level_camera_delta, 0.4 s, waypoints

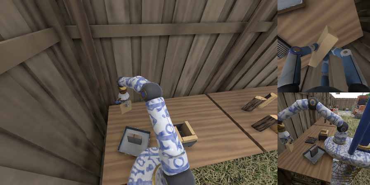R -124 644 554, 1 100 1, -55 0 83, 16, tips 0 -25 146, 6 10 141, -6 10 141. Base. Camera 813, 0 67 74, 100 0 0

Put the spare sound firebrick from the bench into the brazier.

R590472464500511499485t500529485i483483484m518483484 B500500500
